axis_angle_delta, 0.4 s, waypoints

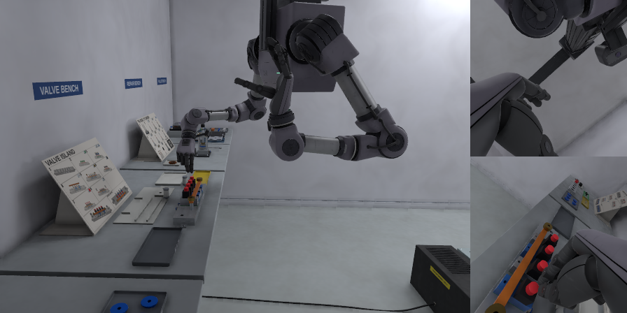R 320 -331 135, 0 0 -100, 29 96 0, 0, tips 15 40 124, 21 51 126, 5 49 125, -11 41 61, -27 39 55. L 244 277 573, 76 -17 62, 61 -13 -78, 96, tips 15 12 123, 26 -105 124, 5 -106 125, -16 -106 122, -40 -102 103. Base. Camera 519 1078 545, -27 -93 -24, -96 27 1

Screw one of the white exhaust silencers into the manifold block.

right position: 1.9 1.4 0.1; rotation: 0.00 0.00 1.00 4.9; gripper: 1.1; thumb: 0.0 -1.1 0.1; index: 0.1 1.3 0.1; middle: 0.0 1.4 0.1; ring: 0.0 -0.1 0.3; little: 0.0 -0.1 0.3
left position: 0.0 0.0 0.0; rotation: -0.97 0.14 0.20 0.1; thumb: 0.0 0.0 0.0; index: 0.0 0.0 0.0; middle: 0.0 0.0 0.0
base: 0.0 0.0 0.0
